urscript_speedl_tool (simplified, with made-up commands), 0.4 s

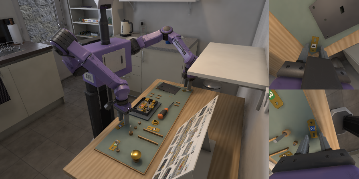R -80 643 766, 0 100 0, -71 0 70, 36. L 372 637 1124, 0 100 0, -23 0 97, 37. Base. Camera 679, -1 50 87, 100 3 0

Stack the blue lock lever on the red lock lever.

right: speedl(in_tool([0.000, 0.001, 0.019, 0.00, 0.00, 0.00]), a=5)
right: rq_move(157)
left: speedl(in_tool([0.000, 0.000, 0.000, 0.00, 0.00, 0.00]), a=5)
left: rq_move(154)
set_base([0.000, 0.000, 0.000])
